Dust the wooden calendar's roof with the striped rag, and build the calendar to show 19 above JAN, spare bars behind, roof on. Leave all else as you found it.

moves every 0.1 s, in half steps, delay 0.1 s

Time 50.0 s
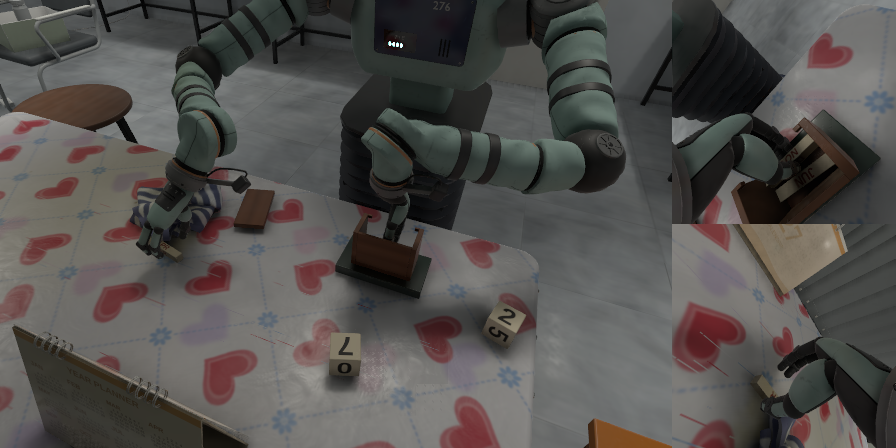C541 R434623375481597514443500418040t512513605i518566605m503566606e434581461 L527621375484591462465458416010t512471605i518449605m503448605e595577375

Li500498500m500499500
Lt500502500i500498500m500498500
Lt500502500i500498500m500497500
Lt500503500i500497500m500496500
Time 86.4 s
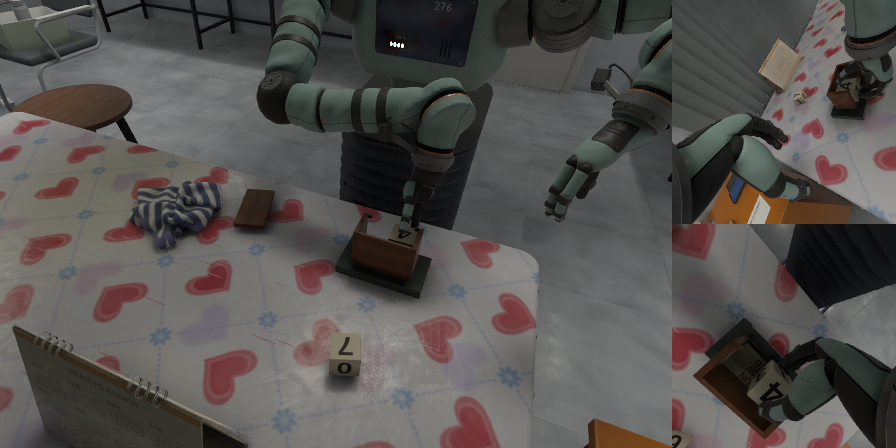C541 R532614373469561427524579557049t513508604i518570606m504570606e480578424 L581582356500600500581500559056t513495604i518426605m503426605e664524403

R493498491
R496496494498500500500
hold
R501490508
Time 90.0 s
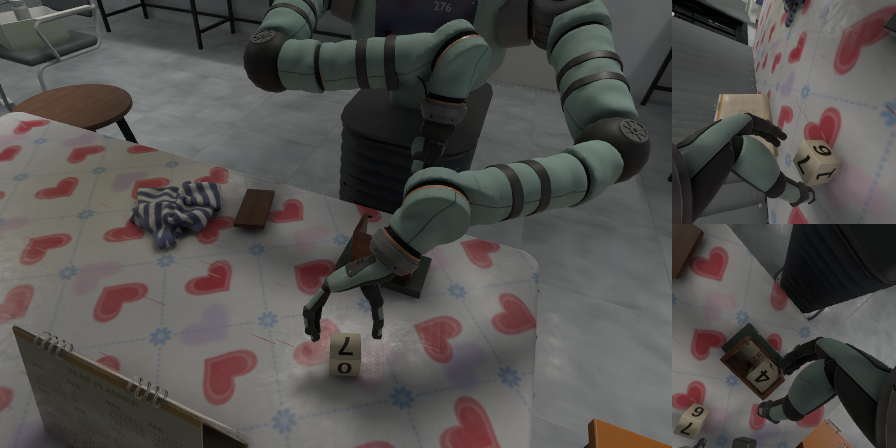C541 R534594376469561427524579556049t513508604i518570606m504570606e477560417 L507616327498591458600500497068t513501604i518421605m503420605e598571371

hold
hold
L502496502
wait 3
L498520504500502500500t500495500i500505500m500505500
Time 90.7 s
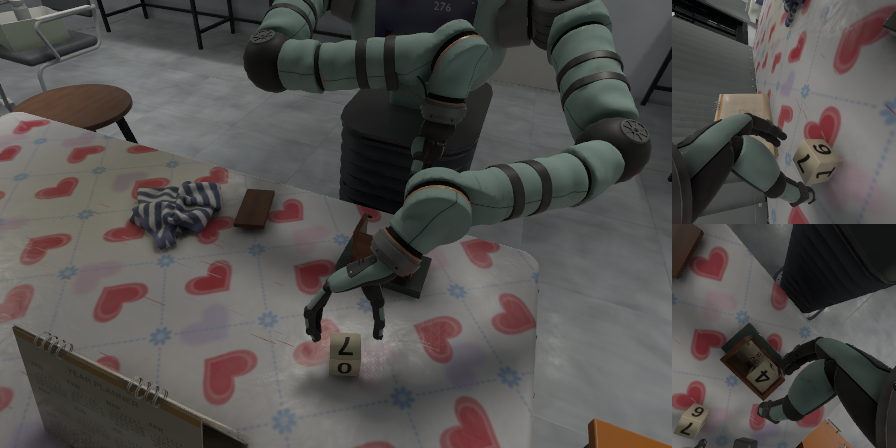C541 R534594376469561427524579556049t513508604i518570606m504570606e477560417 L507615327498591458600500497068t513501604i518421605m503420605e598571371

L498542504
L498538502t500495500i500505500m500505500
L498524502t500495500i500505500m500505500
L500510504t500495500i500505500m500505500
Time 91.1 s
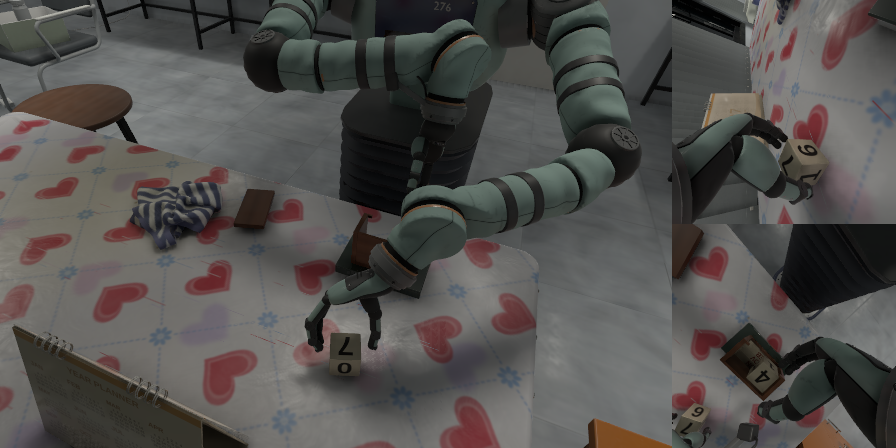C541 R534594376469561427524579556049t513508604i518570606m504570606e477560417 L507623327498591458600500496058t513496604i518426605m503426605e597575373

Lt500495500i500505500m500505500
Lt500495500i500505500m500505500
Lt500495500i500505500m500505500
Lt500495500i500505500m500505500
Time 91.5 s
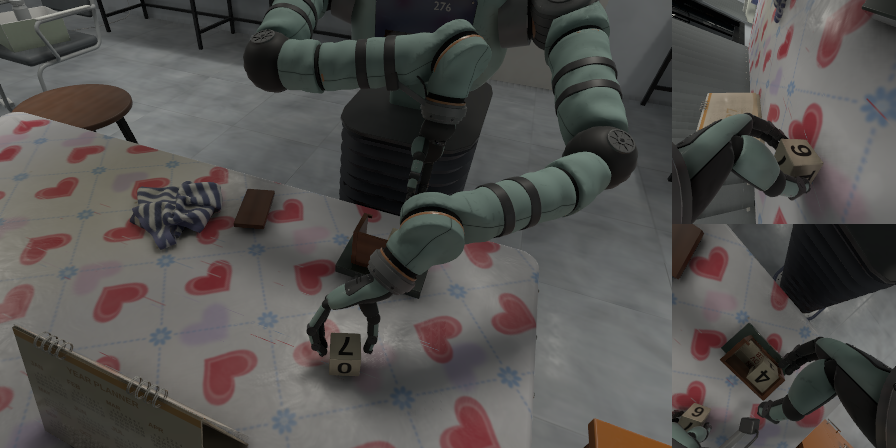C541 R534594376469561427524579556049t513508604i518570606m504570606e477560417 L507624327498591458600500496046t513490604i518432605m503432606e597575373

Lt500496500i500505500m500505500
Lt500496500i500505500m500506500
Lt500499500i500501500m500501500
Lt500495499i500502499m500501499
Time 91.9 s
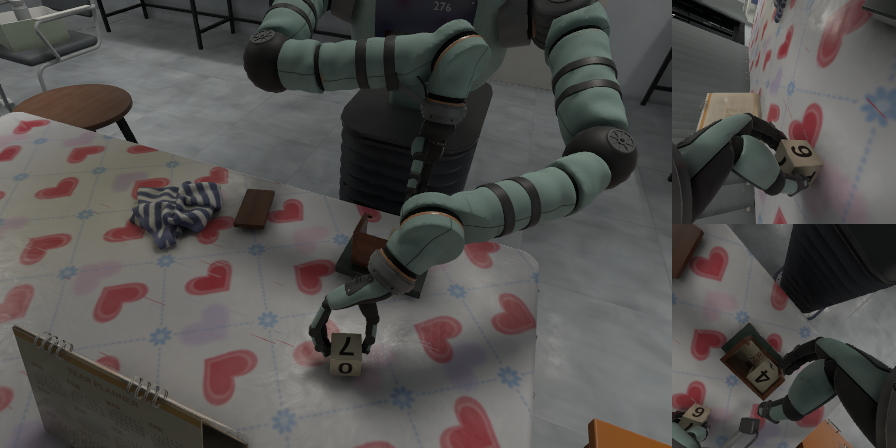C541 R534594376469561427524579556049t513508604i518570606m504570606e477560417 L507624327498591458600500496039t513488605i518436606m503436606e597575373

Lt500490499i500505499m500502499
Lt501488499i500506499m500503499
hold
Lt501489498i500508499m500505499
hold
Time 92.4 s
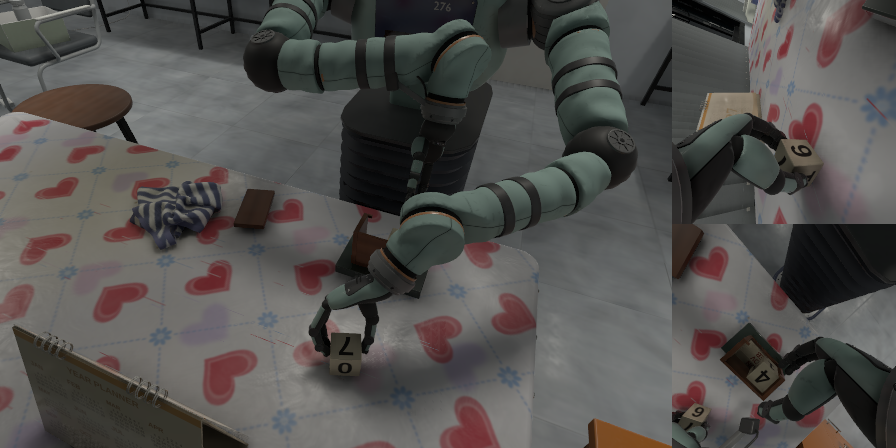C541 R534594376469561427524579556049t513508604i518570606m504570606e477560417 L507624327498591458600500496038t513486605i518436605m503436605e597575373

hold
R496494496505508494500t500495500i500506500m500505500 L498486502
R489488489513516487500t500489500i500511500m500511500 L500474502502500500500
R482482479524526478500 L502460502508498505500
R478478472531536469500t500493500 L506450501519494510500
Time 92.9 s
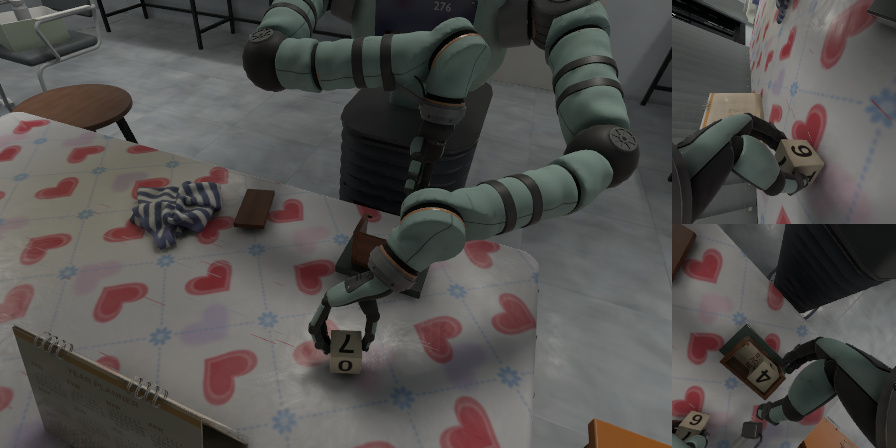C541 R531593373468571438538570560067t513500605i518579606m504579606e476558417 L507620327497592461600502497038t513487604i518437605m503436605e598573372

R473474466535540463500 L512448501532490519500
R471474464537542461500 L518450500545486528500
R469474465535544459500 L522454500553484532500
R467476467528544455500 L522456500555482533500
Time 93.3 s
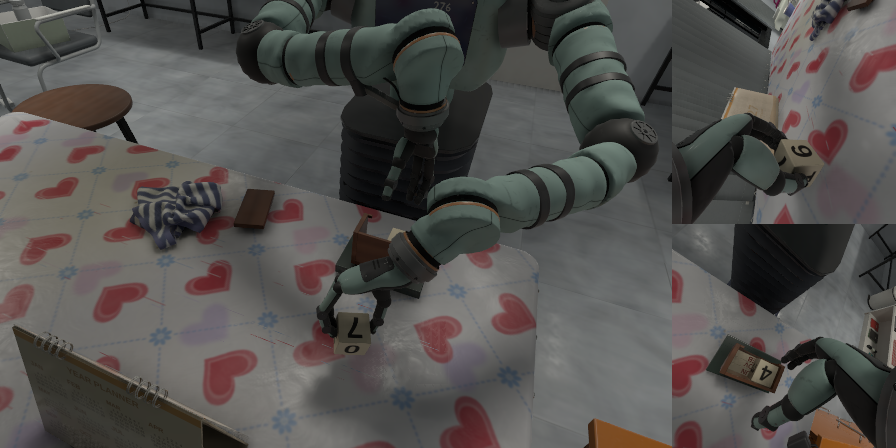C541 R526589367475591467570540559071t513497605i518581606m504581606e475556417 L510611327484598485598517508038t513487604i518437605m503436605e603571371

R465476467520542452500 L522460502555482533500
R465478469516542448500 L522458502555482533500
R463478469512544447500 L522460502555482533500
R465478469510544447500 L520462504555482533500
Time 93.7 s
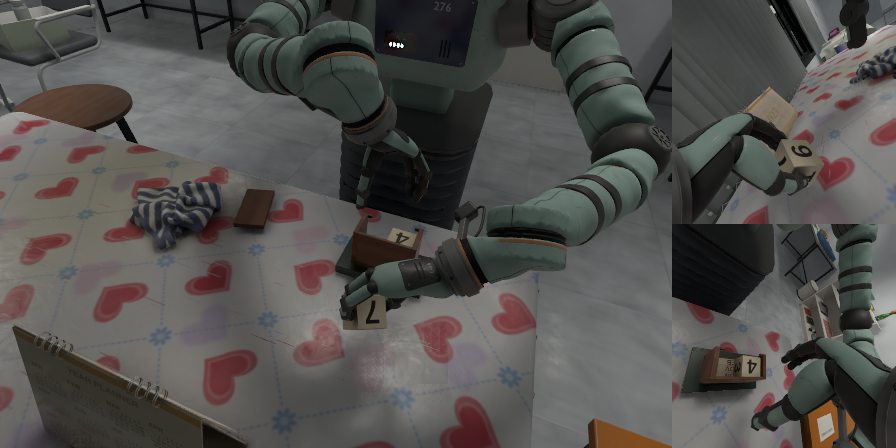C541 R520585360505599486594500534071t513497605i518581606m504581606e468560420 L514602328459588522589533532038t513487604i518437605m503436605e608575373

R465480471506544447500 L520462504555482535500
R468482473497544446500 L522464504557482535500
R468482475489544447500 L521466506557484533500
R468482477485544447500 L519464506555484533500
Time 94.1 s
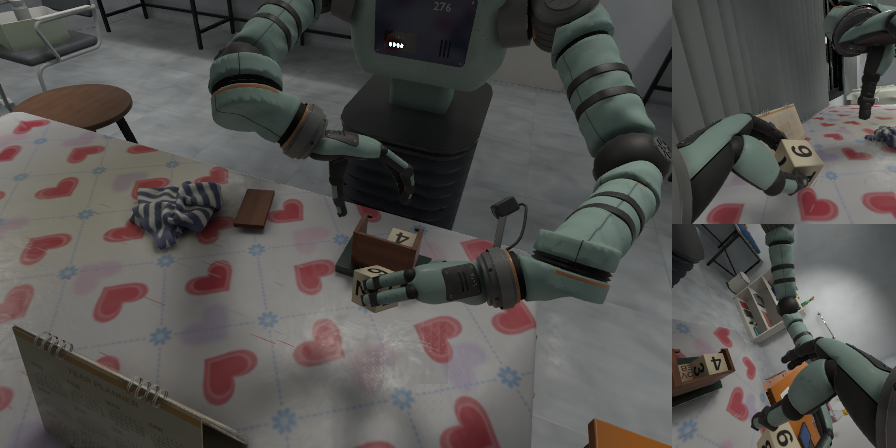C541 R513580351544587477589455498071t513497605i518581606m504581606e461572428 L519592329432554550571533562038t513487604i518437605m503436605e613581377

R470484476482542449500 L519466508553482534500
R476488474480542452500 L519470508549484530500e509544529
R493500470484534459500 L513476507536488523500e496540526
R509512467487526471500 L508484505523492516500e495526516
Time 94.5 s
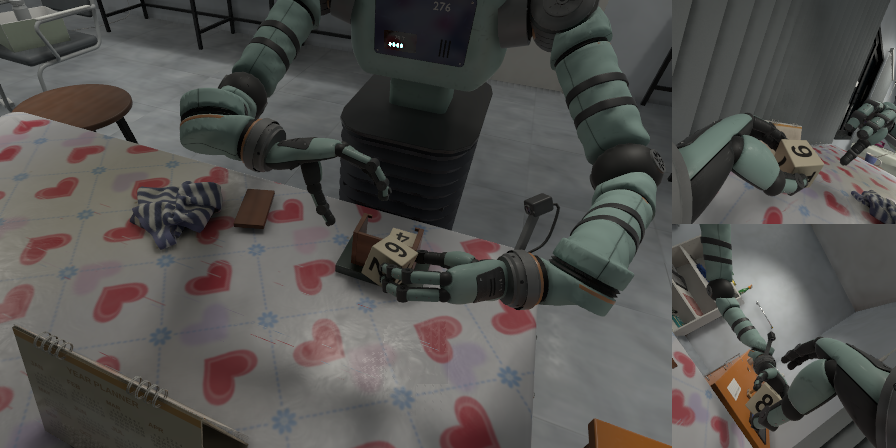C541 R508577344560564452564425482071t513497605i518581606m504581606e463588436 L522585330418518554557522580038t513487604i518437605m503436605e616589383

R520518470493516485500 L504492504513496507500e495512506
R524518480497506494500e523502490 L500496502e494504501
R515508491e507494491 Le492500499
R504500500
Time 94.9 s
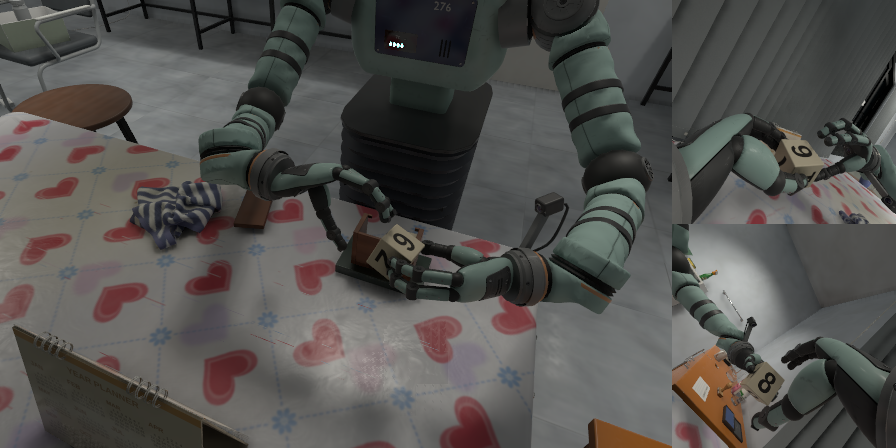C541 R511581338561558446557420480071t513497605i518581606m504581606e468590435 L523584330416513553554519582038t513487604i518437605m503436605e617591384

hold
hold
R510498499498498498500t500502500i500498500m500498500
R520500494498498496500t500504500i500496500m500496500
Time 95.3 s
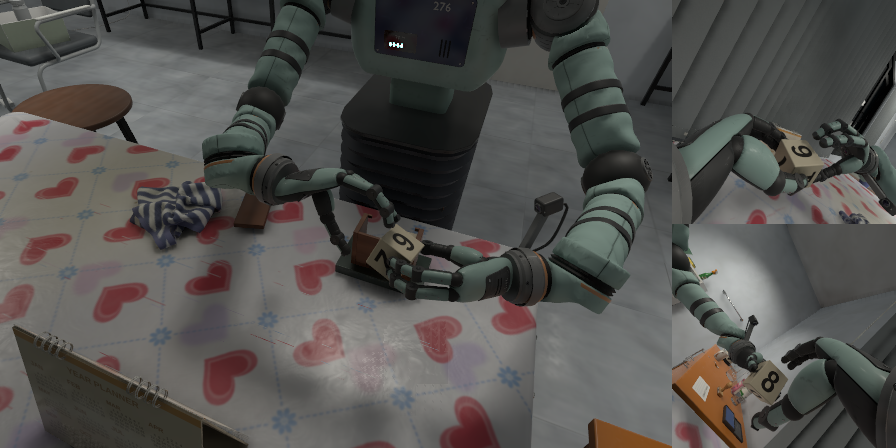C541 R512581338562557446556420481071t513497605i518580606m504581606e469590435 L523584330416513553555519582038t513487604i518437605m503436605e617591384

R525502490t500504500
R527504486t500504500i500496500m500496500
R519504488t500504500i500496500m500495500
R512500495t500504500i500496500
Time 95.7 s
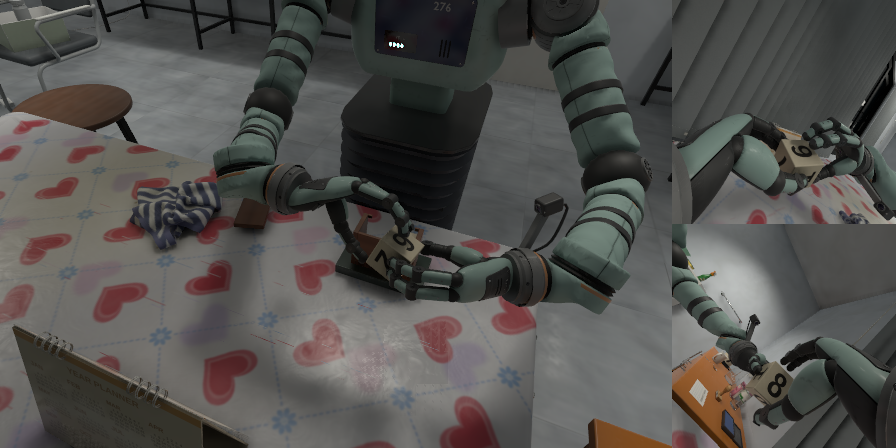C541 R517583335563556446556419481062t513502605i518576606m504577606e474589432 L523584330416513553555519582038t513487604i518437605m503436605e617591384

Rt500504500i500496500m500495500
Rt500504500i500496500m500495500
Rt500504500i500496500m500495500
Rt500504500i500496500m500495500
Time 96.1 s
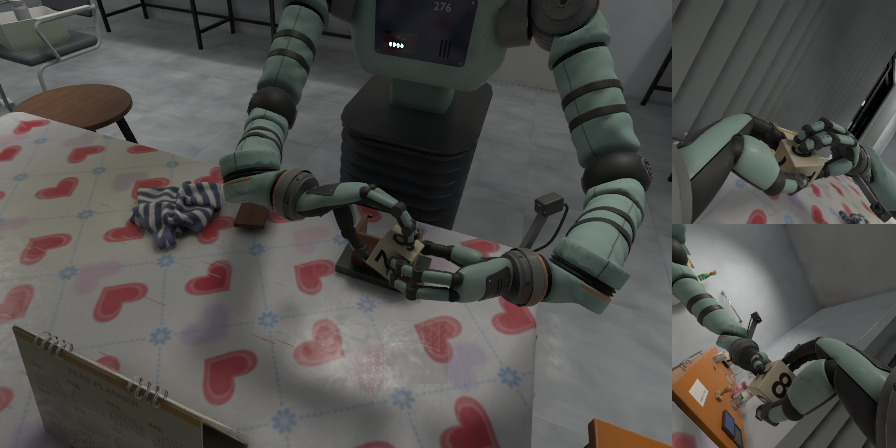C541 R518583334563556446556419481051t513507605i518571606m504570606e474589432 L523584330416513553555519582038t513487604i518437605m503436605e617591384

Rt500504500i500495500m499494500
Rt500504500i500495500m499494500
Rt500504500i500495500m500494500
Rt500499500i500495500m500500499
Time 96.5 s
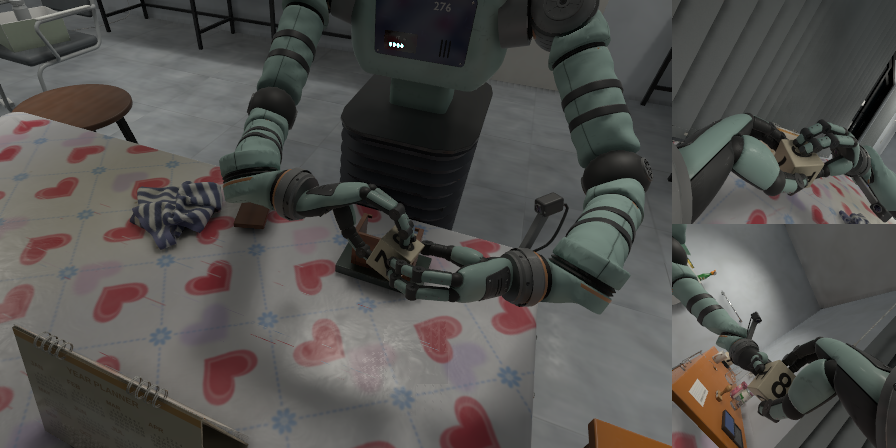C541 R518583334563556446556419481043t513510605i518566606m503566606e474589432 L523584330416513553555519582038t513487604i518437605m503436605e617591384

Rt500503500i500498500m500498499
Rt500508499i500496499m500497499
Rt500513499i499494499m500495499
Rt500511499
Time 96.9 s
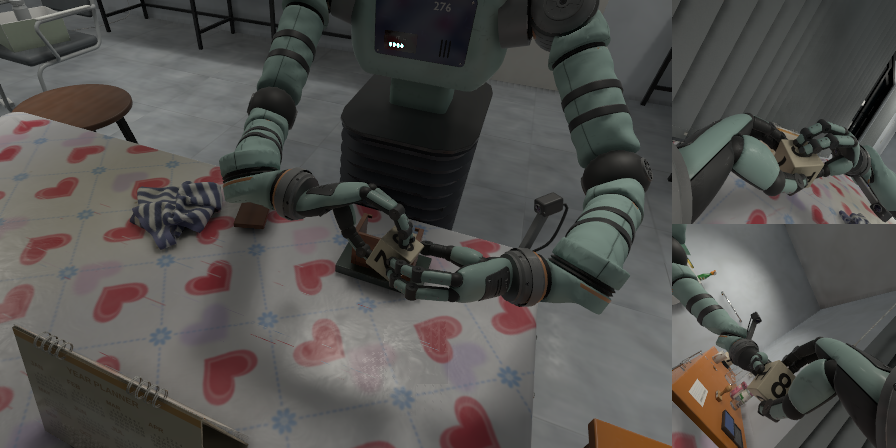C541 R518583334563556446556419481041t513511605i518565605m503565605e474589432 L523584330416513553555519582038t513487604i518437605m503436605e617591384

Rt501511499i499492499m500493499
Ri500492499
Lt500491499i499505499m501503499
Lt500497500i500502500m500501500
Lt500501500i500499500m500499500
Lt500501500m500499500
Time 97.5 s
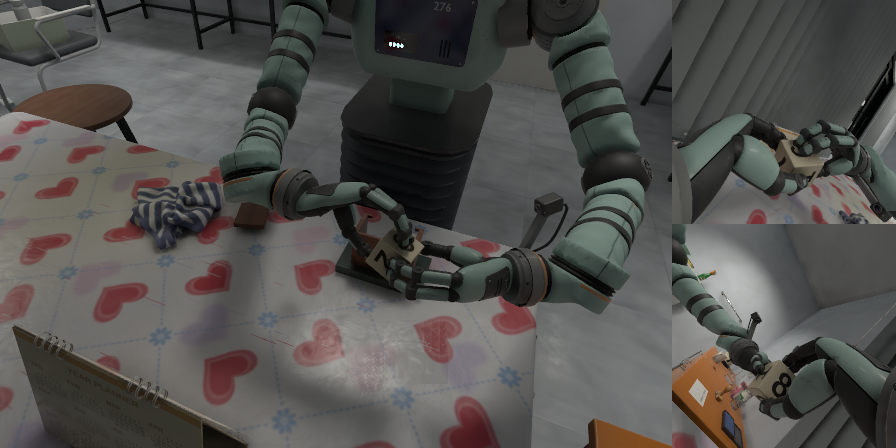C541 R518583334563556446556419481040t513512605i518564605m503565606e474589432 L523584330416513553555519582039t513487604i517436605m503436605e617591384

Lt500502500i500498500m500498500
Lt500502500i500498500m500497500
Lt500506500i500494500m500493500
Lt500506500i500492500m500492500
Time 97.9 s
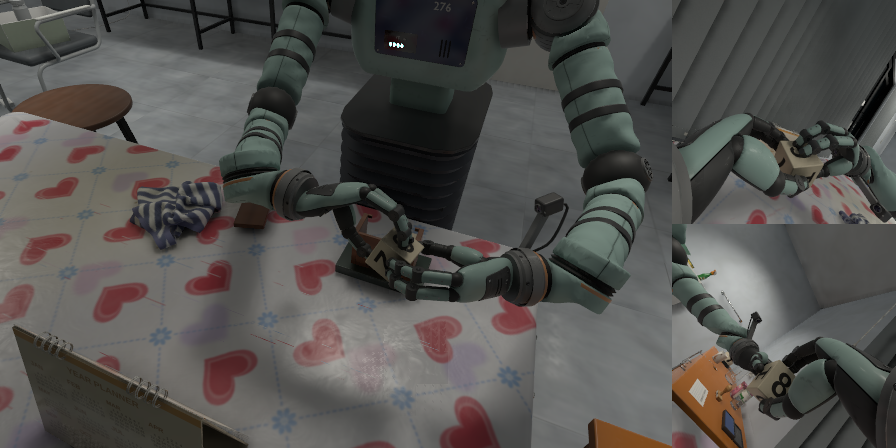C541 R518583334563556446556419481040t513512605i518564605m503564606e474589432 L523584330416513553555519582045t512491604i518433605m503432605e617591384

hold
hold
hold
L502496502
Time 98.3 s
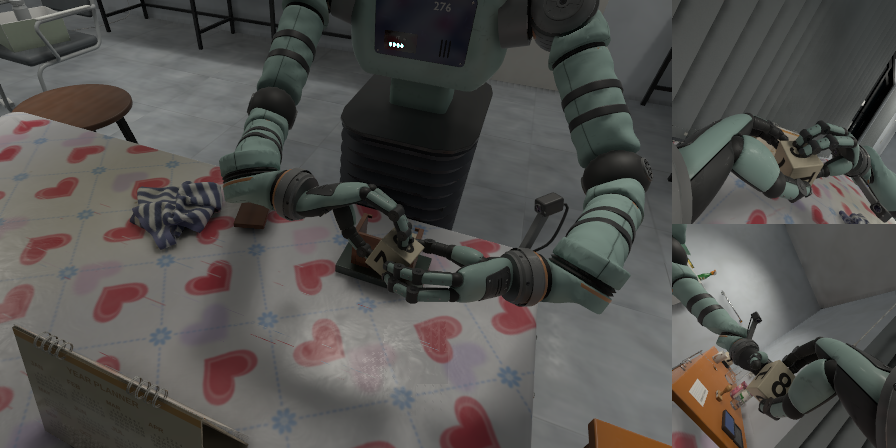C541 R518583334563556446556419481040t513512605i518564605m503564606e474589432 L523584330416513553555519582056t512495604i518427605m503426605e617591384

R497494506 L506494499
R493492513500496502500 L515494493
R492490521503492506500t499511499m500495499 L529492487498500500500
R497494530505480514500 L545488484496502494500
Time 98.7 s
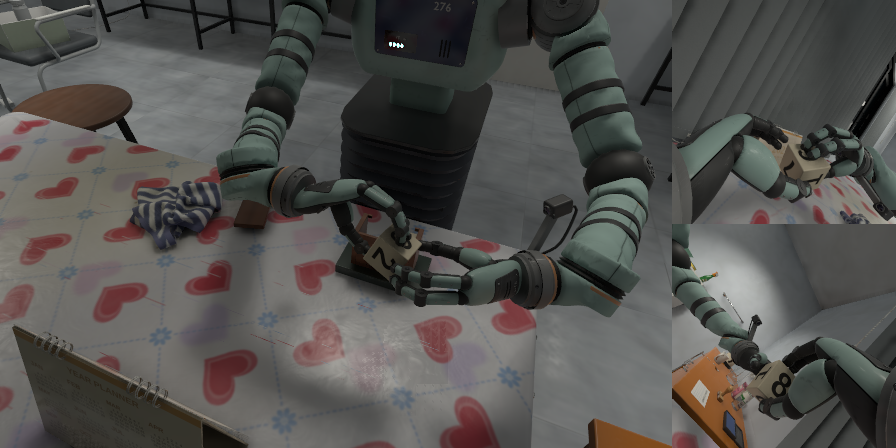C541 R517582336563558448558421482040t513512605i518564605m503564606e472588432 L526583328416513553554519582056t512495604i518427605m503426605e618590383

R502500542510466521500 L555486487491502487500e524482494
R507508554513456531500 L555486507480504474500e542474496
R511514561515448539500 L547488532469506461500
R515516563514442541500 L538488551462506451500
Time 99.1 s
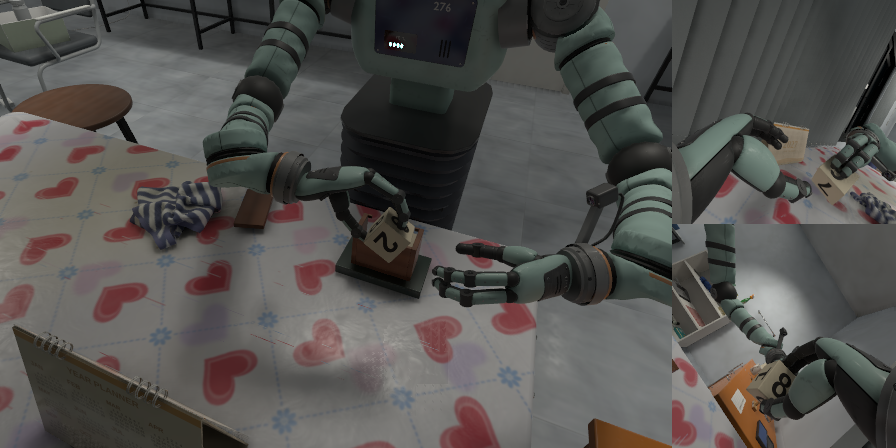C541 R519585347560576474578437497040t512512605i518564605m503564606e468579428 L538582329422537551560520577056t512495604i518427605m503426605e629584383

R517516563508442543500 L534490563459508445500
R518514565502442544500 L530490568457510443500
R516514567500444544500 L526490568457508443500
R516510567494444543500 L526490570457508443500
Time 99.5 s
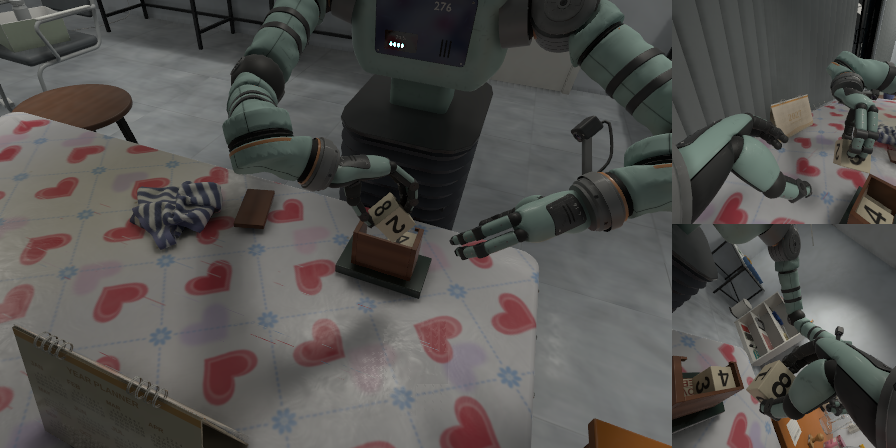C541 R522590362538593498588465532040t512512605i518564605m503564606e471569422 L546582342450579535572515568056t512495604i518427605m503426605e645566383

R518506567490442543500 L526492570457510443500
R520502569485442541500 L524494568461508445500
R518500571479442538500 L521494562464508449500
R518510571477444536500 L516494547471506462500
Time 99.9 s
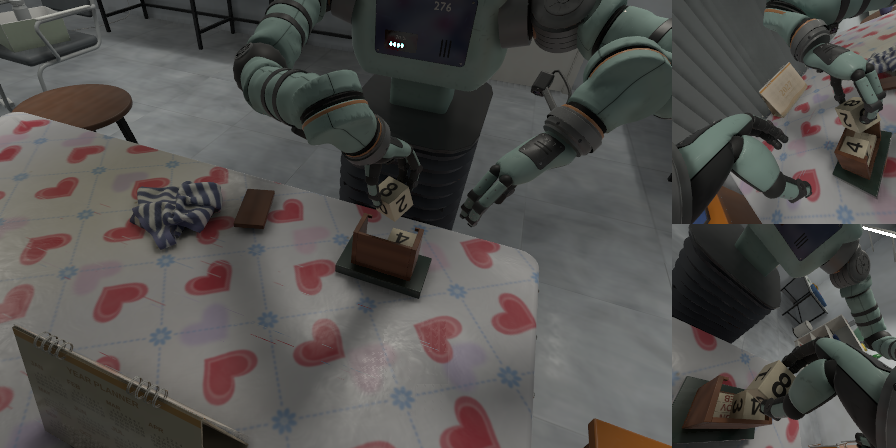C541 R526593378504600494568502573040t512512605i518564605m503564606e472565420 L554582357492600506580503560056t512495604i518427605m503426605e648551383

R516528567477446534500 L511494529482504475500
R513548553480454526500t501511499 L505496516493502487500
R507564536483466517500
R501566516491480509500
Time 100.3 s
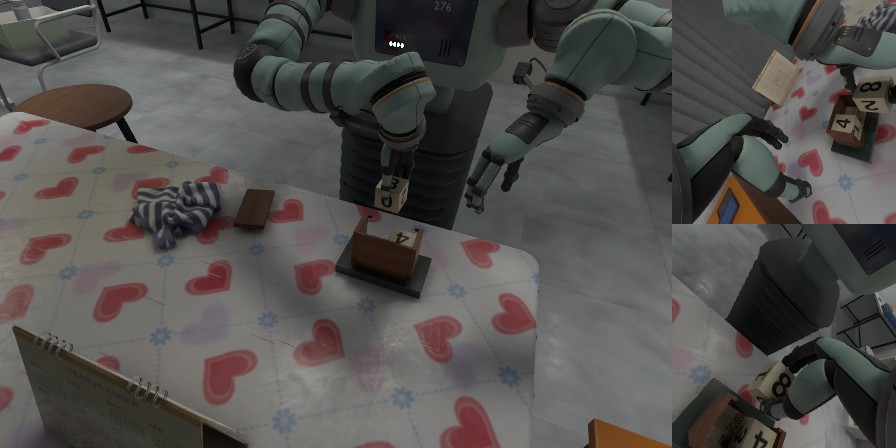C541 R527603386491597479542522588040t512512605i518564605m503564606e472569421 L556582359500600500581500559056t512495604i518427605m503426605e647548382

R496560500496490504500e509528509
R496544494e504512504
R496524496e502506502
R498510500e502504502
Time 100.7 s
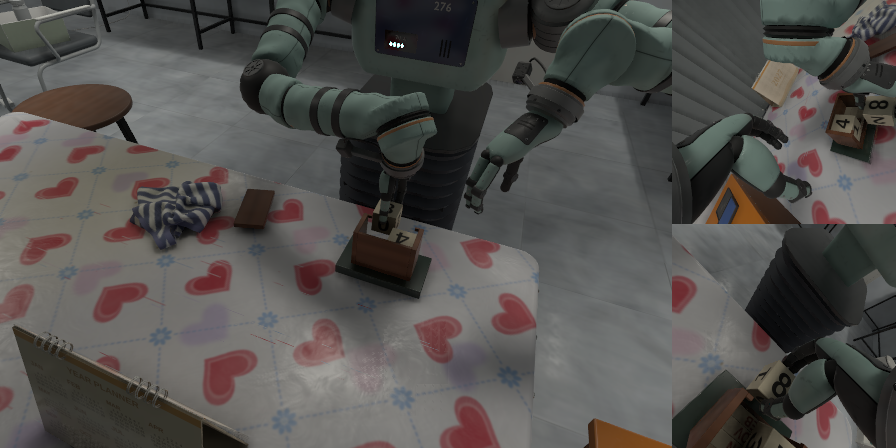C541 R527614385490597478538524589040t513512605i518564605m503564606e473573423 L555582359500600500581500559056t512495604i518427605m503426605e647548382

hold
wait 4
L498498504
hold
hold
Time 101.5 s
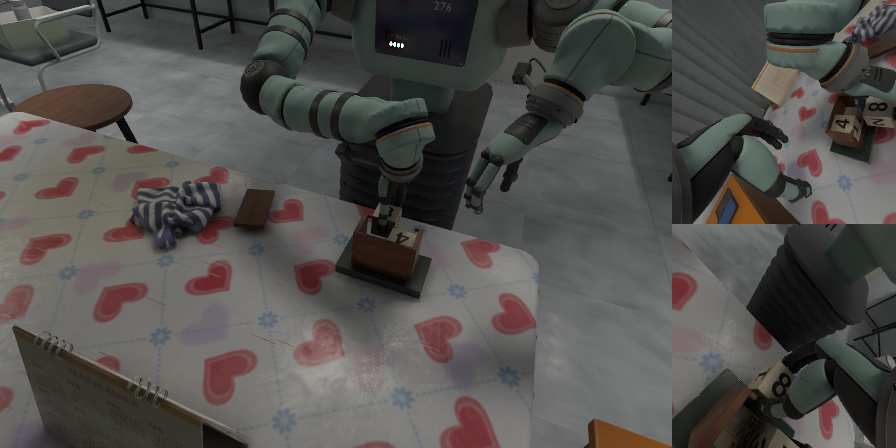C541 R527614385490597478538525589040t513512605i518564605m503564606e474573423 L555582359500600500581500559056t512495604i518427605m503426605e647548382

hold
R498496502498502502500
R496496500498502504500
R494498495
R493496489
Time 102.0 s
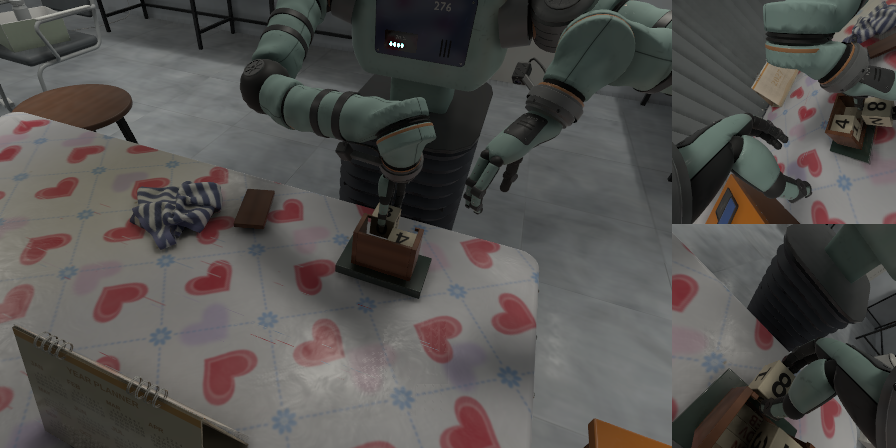C541 R526614384488597477538526589040t513512605i518564605m503564606e474573423 L555582359500600500581500559056t512495604i518427605m503426605e647548382

R493494493
R492494501
R494494501
R496496498
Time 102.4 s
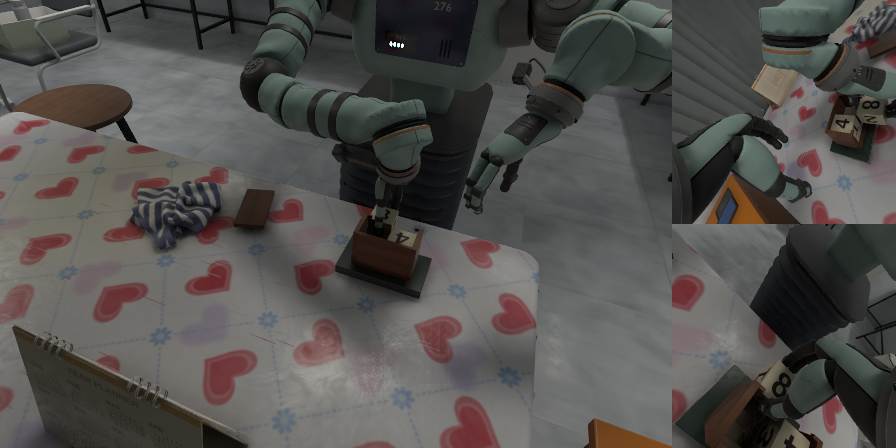C541 R525614383488597477538526589039t513512605i518564605m503564606e474572422 L555582359500600500581500559056t512495604i518427605m503426605e647548382

R495496492
R493498485
R490498481
R490498481t502511499
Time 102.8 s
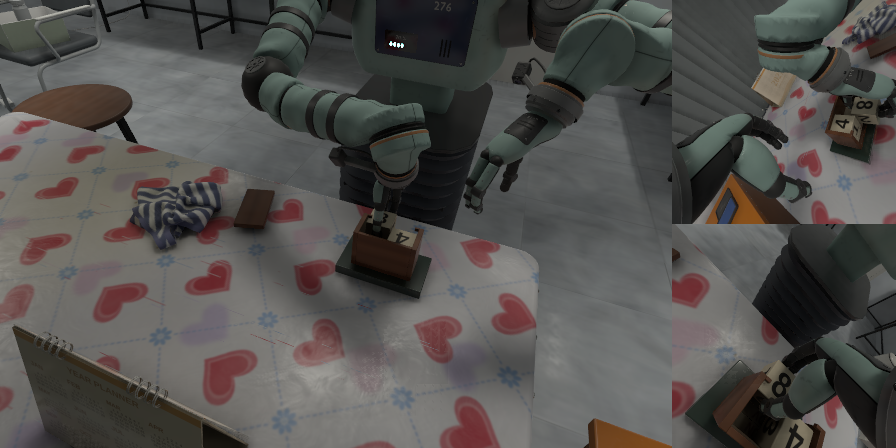C541 R523614380488597477538526589039t513512605i518564605m503564606e475571421 L555582359500600500581500559056t512495604i518427605m503426605e647548382

R493498487
R495498492
hold
hold
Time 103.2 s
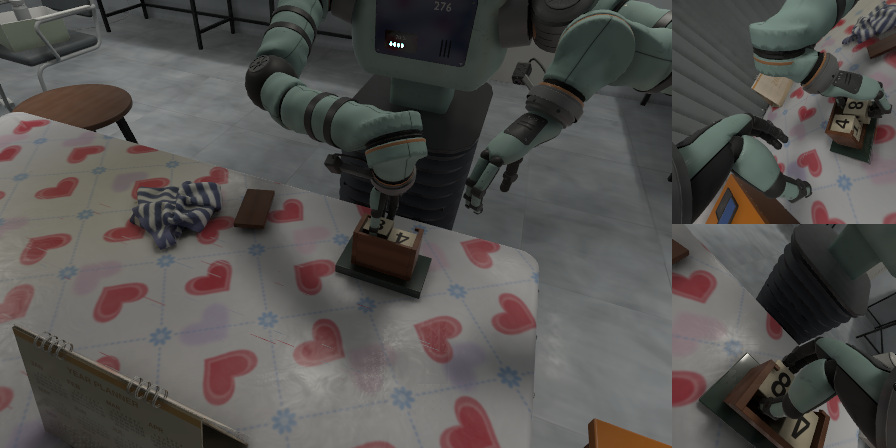C541 R522614377488597477538526589039t514512605i518564605m503564606e476571421 L555582359500600500581500559056t512495604i518427605m503426605e647548382

hold
R498498502t500506499i500497499m500498499
Rt499500500i500499500m500499500
Rt500499500i500501500m500501500
Rt500498500i500502500m500502500
Rt500498500i500502500m500503500
Rt500497500i500503500m500503500
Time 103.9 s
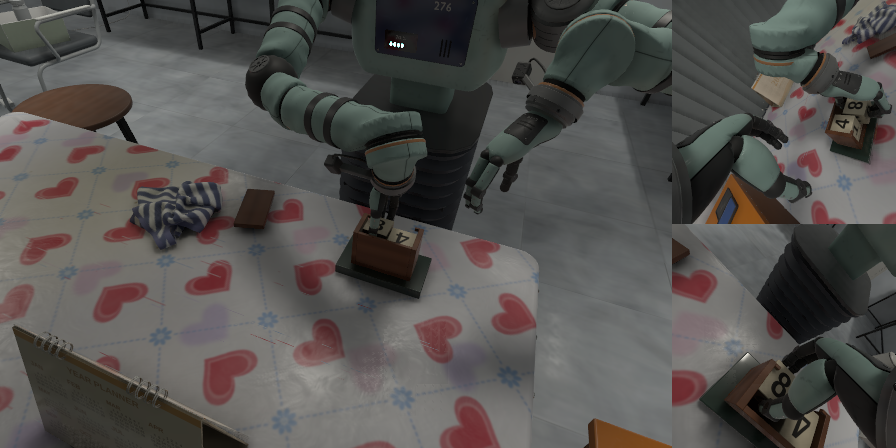C541 R522614377488597477538526589044t514509605i518566605m503566606e476571421 L555582359500600500581500559056t512495604i518427605m503426605e647548382

Rt500497500i500503500m500503500
Rt500499500i500504500m500504500
hold
Rt499501500
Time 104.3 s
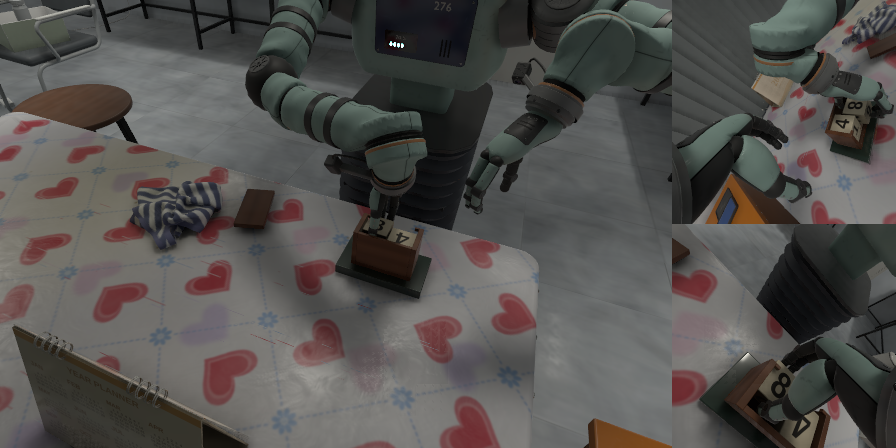C541 R522614377488597477538526589050t514507605i518570605m503571606e476571421 L555582359500600500581500559056t512495604i518427605m503426605e647548382

Rm501500500
R500494504496500500500
R500492504482500506500
R501490506465498513500
R503492512455498518500
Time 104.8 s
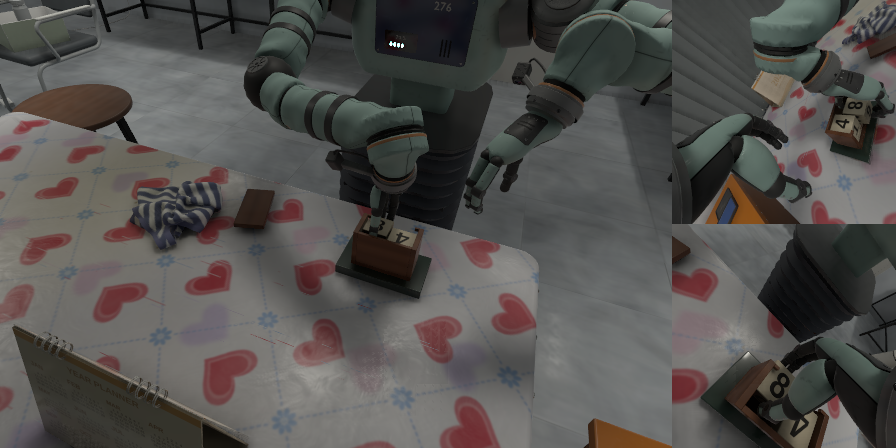C541 R522613377483592464536540584050t513508605i518570605m504570606e473572422 L555582359500600501581500559056t512495604i518427605m503426605e647548382

R503498516452500520500e484530519
R504502518452500520500e490534519
R504504518454500520500e493528517
R501504510463500515500
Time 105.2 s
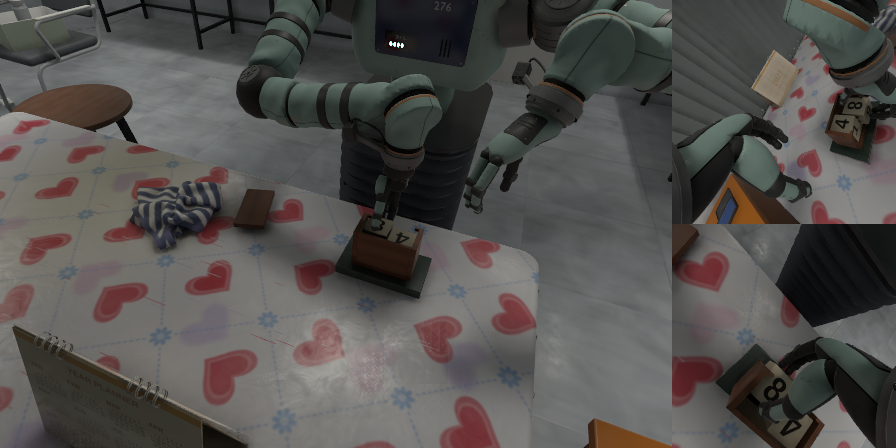C541 R523613379471569433527573563050t513508605i518570605m504570606e470578426 L555582359500600501581500559056t512495604i518427605m503426605e647548382

R498502500481500508500
R495500492
R493500491
R493500491
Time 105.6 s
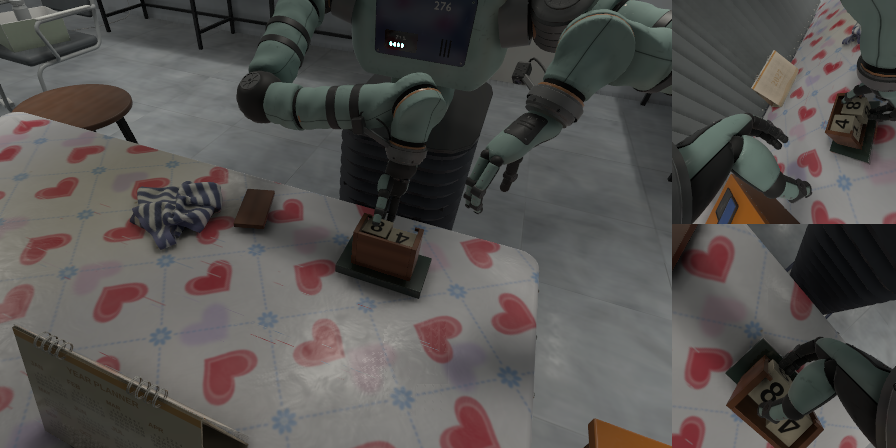C541 R522614378468562428524579557050t513508605i518570605m504570606e470580427 L555582359500600500581500559056t512495604i518427605m503426605e647548382

R493500491
R495498492
hold
R501490506
